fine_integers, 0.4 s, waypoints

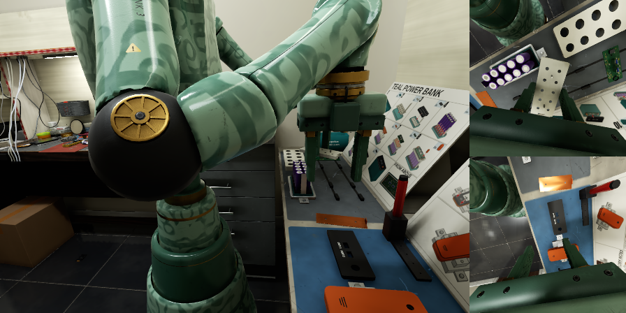R 315 -289 175, 0 0 -100, 99 -13 0, 57. L 410 59 98, 1 0 -100, 73 69 0, 47. Base. Camera 173 -648 338, -3 94 -33, 100 1 -6
31493,-28882,17550,23620,20670,49,5719,40989,5909,9819,12392,28798,-5,4660,0,0,0

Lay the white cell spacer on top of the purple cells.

31509,-28882,17559,23615,20663,65,5719,37201,2828,9753,18824,25155,57,3673,-7,-1,-1
